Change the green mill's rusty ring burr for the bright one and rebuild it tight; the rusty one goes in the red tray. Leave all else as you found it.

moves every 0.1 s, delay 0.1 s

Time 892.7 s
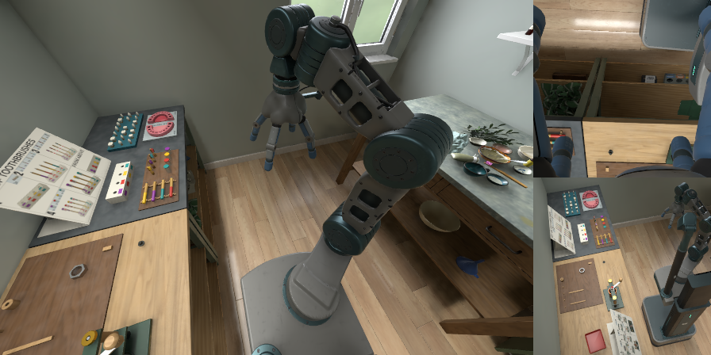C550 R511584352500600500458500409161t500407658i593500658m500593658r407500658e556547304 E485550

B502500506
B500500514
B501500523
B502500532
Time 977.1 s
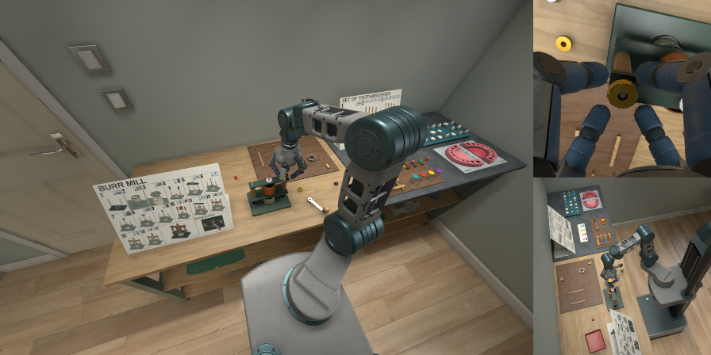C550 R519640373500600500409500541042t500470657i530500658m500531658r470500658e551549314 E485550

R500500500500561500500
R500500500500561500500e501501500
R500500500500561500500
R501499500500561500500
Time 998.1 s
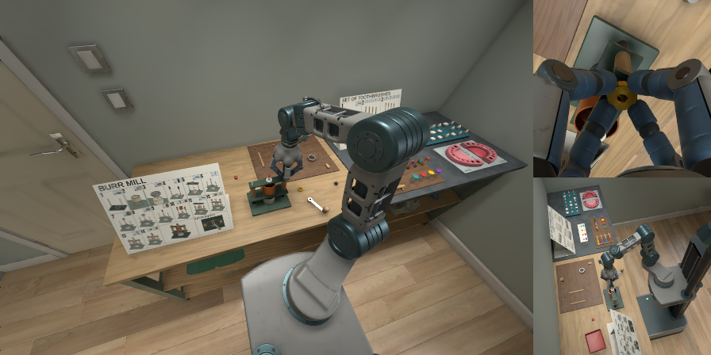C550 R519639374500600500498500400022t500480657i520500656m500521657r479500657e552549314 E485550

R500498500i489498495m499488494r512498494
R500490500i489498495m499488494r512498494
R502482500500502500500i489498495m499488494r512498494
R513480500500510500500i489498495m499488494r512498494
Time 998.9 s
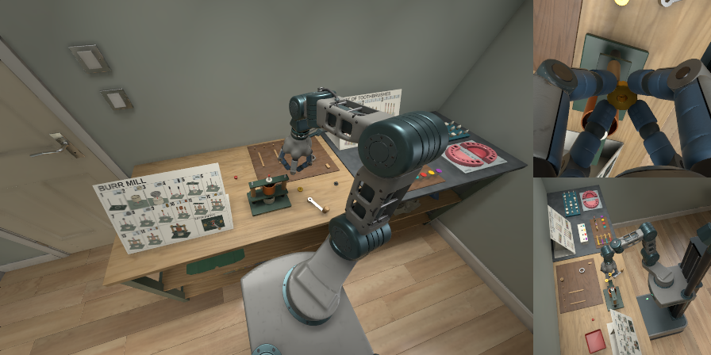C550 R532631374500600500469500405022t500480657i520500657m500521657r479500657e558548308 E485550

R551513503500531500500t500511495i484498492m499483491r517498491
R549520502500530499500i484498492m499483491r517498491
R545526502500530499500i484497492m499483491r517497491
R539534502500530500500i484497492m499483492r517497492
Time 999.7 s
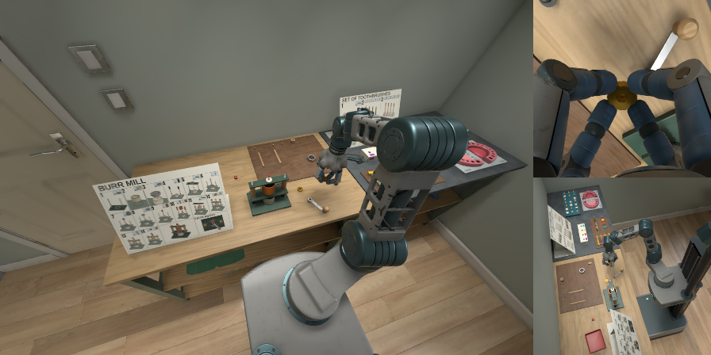C550 R567655376500600499406500465022t500480657i520500657m500521657r479500657e567552317 E485550

R508550500501528500500i484497492m499483491r517497491
R503544500500520499500i484497492m499483491r517497491
R500535500500512499500i484497492m499483492r517497492
R499524500501506500500i484497492m499483492r517497492
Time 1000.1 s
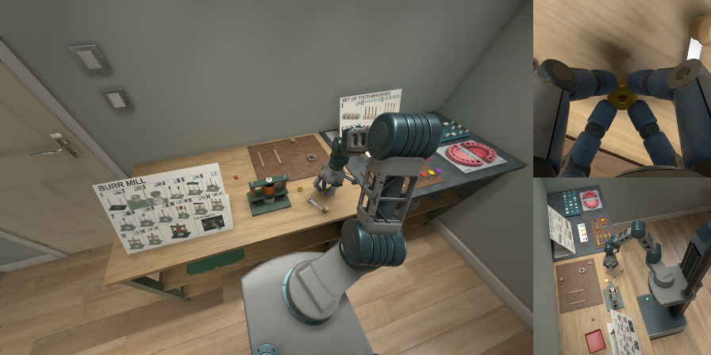C550 R570675376500600499400500499022t500480657i520500657m500521657r479500657e568558328 E485550

R500514499i484497492m499483492r517497492
R500506500i484497492m499483491r517497491
R499502500t500509496i487497494m499486493r515497493
Rt500507497i490497495m499489495r512497495
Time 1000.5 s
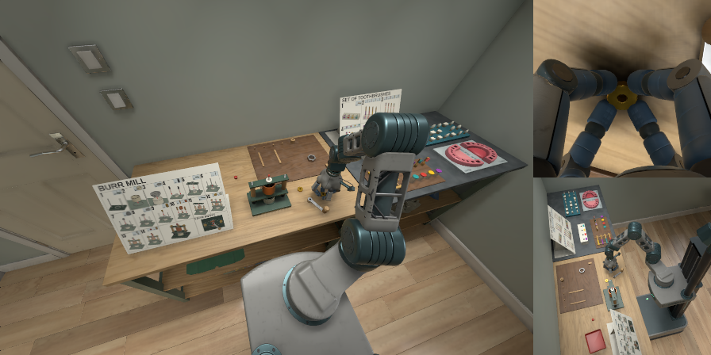C550 R570680376500600500400500503022t500480657i520500657m500521657r479500657e568559330 E485550

Ri490497495m499489495r512497495
R500500500t500506498i492498496m499491496r509498496
Rt500502499i497499499m500497499r503499499
R500499500t500499500i501500500m500501500r499500500
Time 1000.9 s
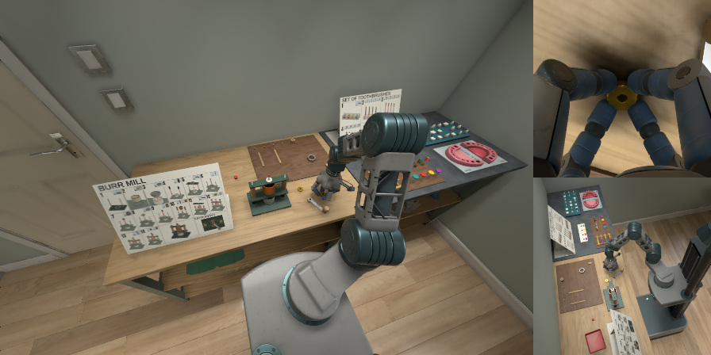C550 R570680376500600500400500503023t500480657i521500657m500522657r478500657e568559330 E485550

Rt500497500i503500500m500503500r497500500
R500498500t500495500i505500500m500505500r495500500
R500490500t500482500i517500500m500517500r483500500
R500479500t500473500i527500500m500527500r473500500
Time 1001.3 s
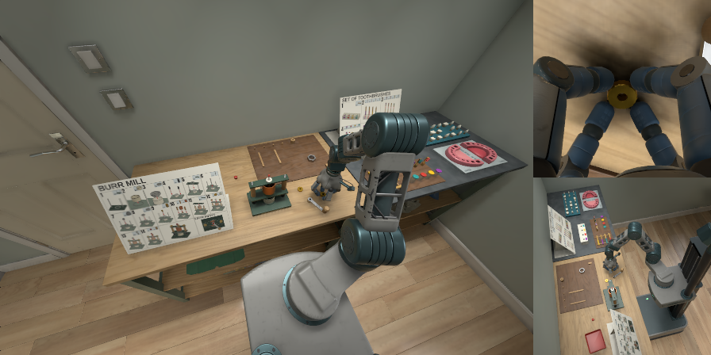C550 R570679376500600500400500503032t500475657i525500657m500526657r474500657e568559330 E485550

R498466500500503500500t500475500i525500500m500524500r475500500
R496457500500505500500t500486500m500515500e499487472
R492452499500507500500
R488450498499508500500i503500500
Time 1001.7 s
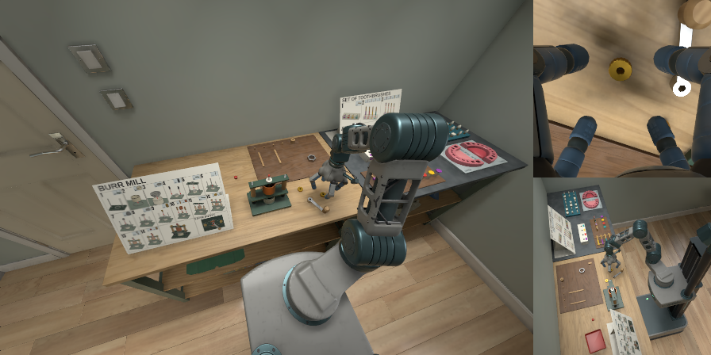C550 R568661376500600501400500509086t500447657i552500657m500552657r447500658e567553318 E485550

R480451498499508500500
R473455498499507500500m500501500
R466461497499507500500
R460467496499508500500
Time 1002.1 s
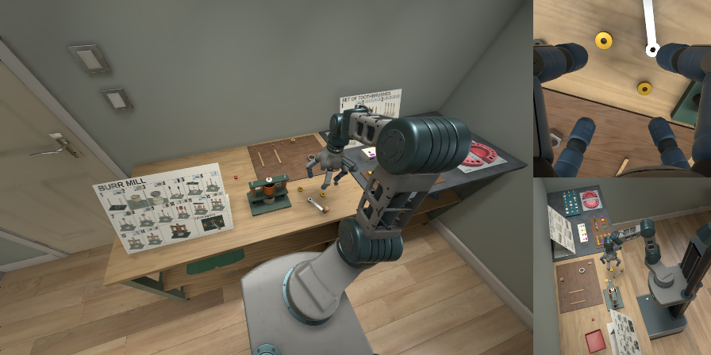C550 R558642375500600501402500520087t500447657i553500657m500553657r447500658e563549308 E485550

R454474496499508500500
R450481495499507500500
R448488495500507501500
R447493494500508501500
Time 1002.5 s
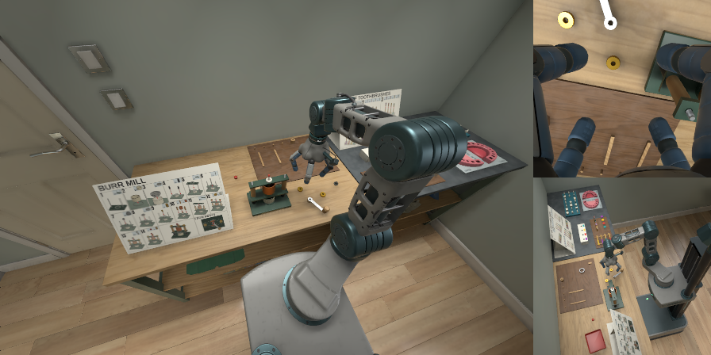C550 R538634372500600501405500532087t500447657i553500657m500553657r446500658e558548306 E485550

R447497494499508501500
R447499494499507500500
R448500495500507500500
R451500495500507501500
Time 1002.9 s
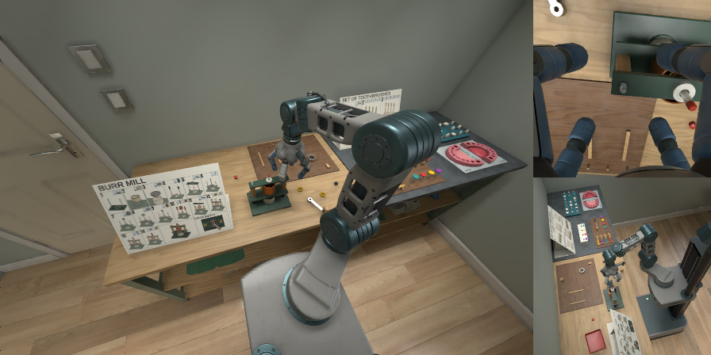C550 R515633370501600500409501542087t500447657i553500657m500553657r446500658e551548310 E485550

R460500495500505501500
R470500496500504501500
R484500498
hold
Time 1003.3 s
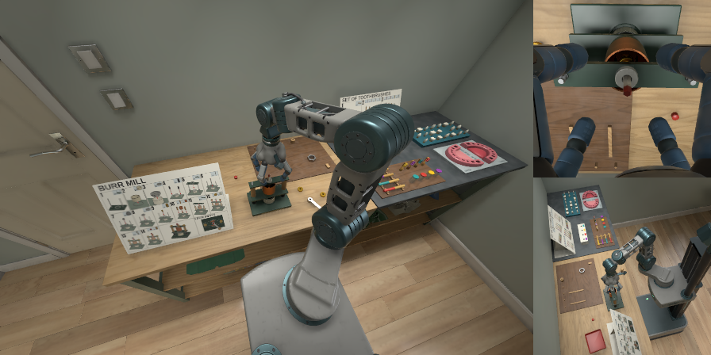C550 R502633368500600500412500548087t500447657i553500657m500553657r446500658e545548314 E485550

hold
hold
R501513501t500506500i494500500m500494500r506500500
R501525501500501500500t500512500i488500500m500488500r512500500
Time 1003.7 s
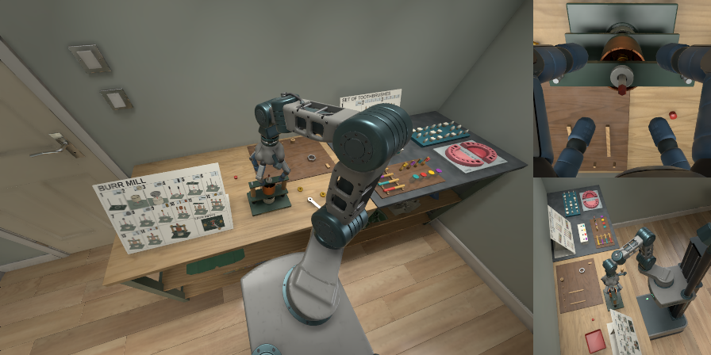C550 R502633369500600501412499548087t500447657i553500657m500553657r447500658e545548314 E485550

R501527501t500504500i497500500m500496500r504500500e497503510
R500522500t500505499i492500499m500492499r508500499
R501513499500500500500t500504500i496500500m500495500r505500500
Rt500506499i492500498m500492498r508500498
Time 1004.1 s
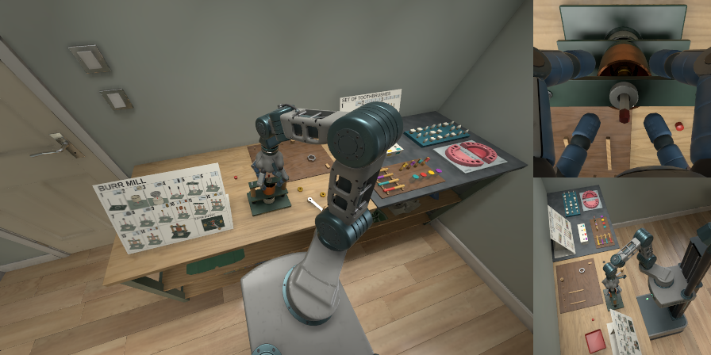C550 R502644369500600500413500549069t500456657i544500657m500544657r456500657e543549317 E485550

Rt500502500i498500500m500498500r502500500
Rt500505499i492500498m500492498r508500498
Rt500503501i498500501m500497501r503500501
Rt500503501i498500501r503500501
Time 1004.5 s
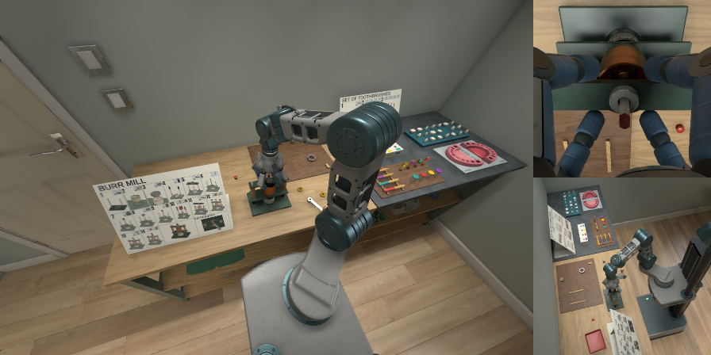C550 R503644369500600500413500549055t500463657i537500656m500536656r464500656e543549317 E485550

Rt500503500i498500501m500498501r502500501
Rt500505500i497500501m500496501r504500501
Rt500505500i496500500m500496500r505500500
Rt500504500i496500500m500495500r505500500
Rt500499500i495500500m500498500r501500500
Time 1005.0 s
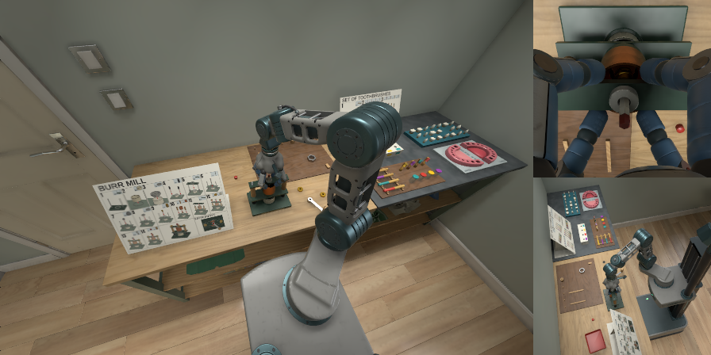C550 R503644369500600500413500549047t500467658i534500657m500533658r467500658e543549317 E485550

Rt500503499i497500499m500496499r505500498
Rt500509497i488500496m500487495r514500495
Rt500515494i480500492m500479491r522500491
Rt500515494i478500490m500478490r523500490
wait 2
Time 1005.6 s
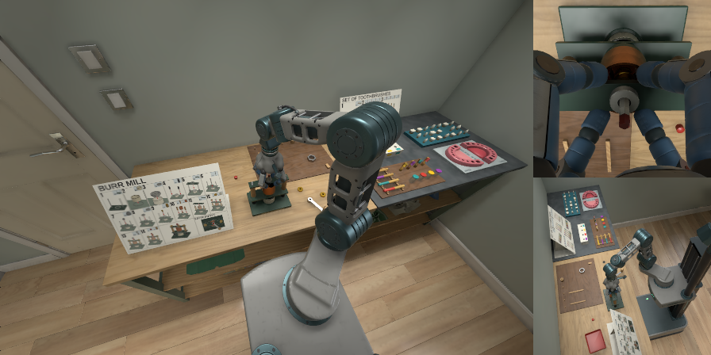C550 R503644369500600500413500549042t500469657i531500657m500530657r470500657e543549317 E485550

R500495500i480500491
R500490500
R500488500
R500487500
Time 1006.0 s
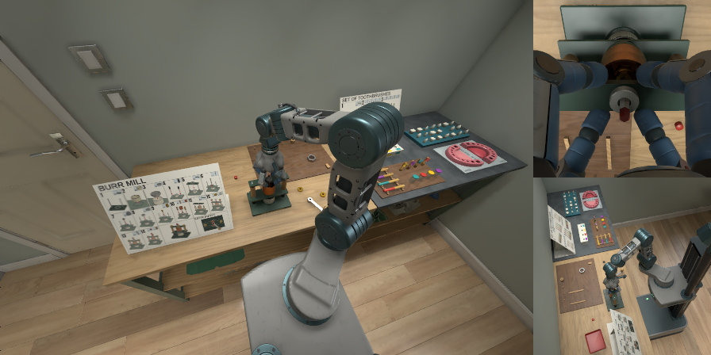C550 R503641369500600500413500549042t500469657i531500657m500530657r470500657e544549316 E485550

R500485500
R500483500
R500479500
R500476500
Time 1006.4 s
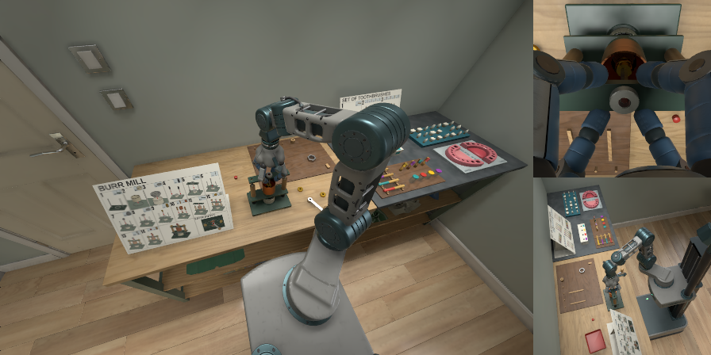C550 R503635369500600500413500549042t500469657i531500657m500530657r470500657e545548315 E485550

R500474500
R500476500
R500485500
hold
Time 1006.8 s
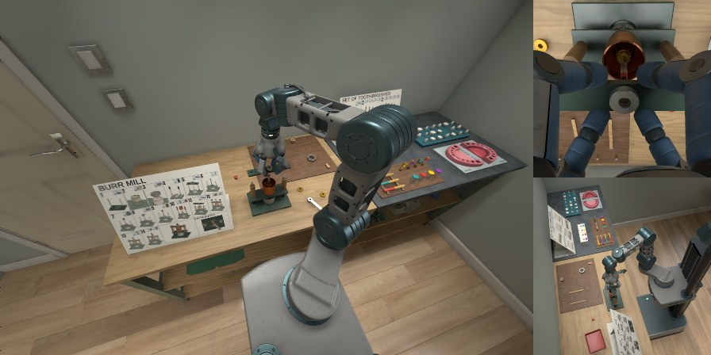C550 R503625369500600500413500549042t500469657i531500657m500530657r470500657e546548312 E485550

hold
hold
hold
R513500503500503500500
R527500506500506500500
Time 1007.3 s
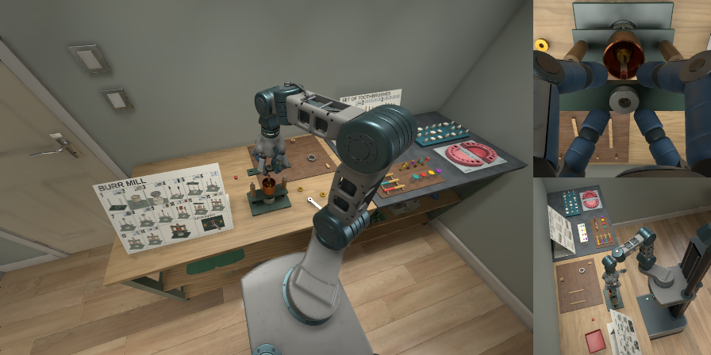C550 R503625369500600500413500549042t500469657i531500657m500530657r470500657e546548313 E485550

R541500508500508500500
R547502510500509500500
R549506511500510500500
R548510511500510500500
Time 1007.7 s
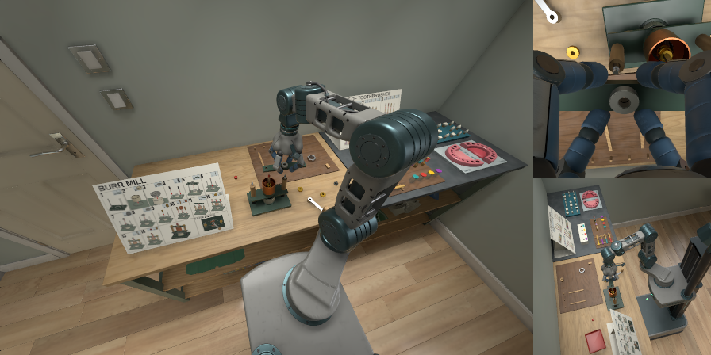C550 R520626372500600500419500559042t500469657i531500657m500530657r470500657e552548310 E485550

R547514510500510500500
R545519509500510499500
R541526508500510499500
R537532508501510500500
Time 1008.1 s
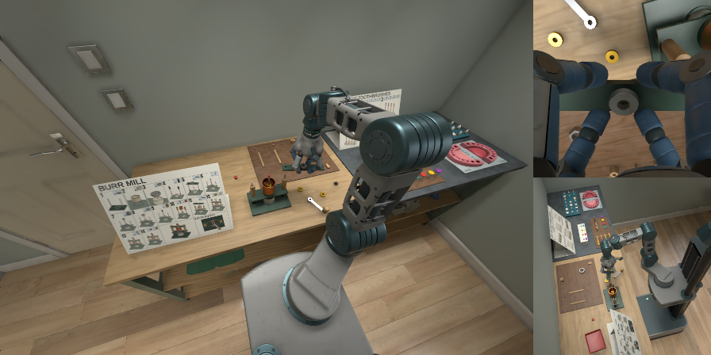C550 R542634377500600499430500572042t500469657i531500657m500530657r470500657e557548310 E485550

R532538507501510500500e510505514
R526542506501510499500
R519545504500510499500
R514547503500510500500
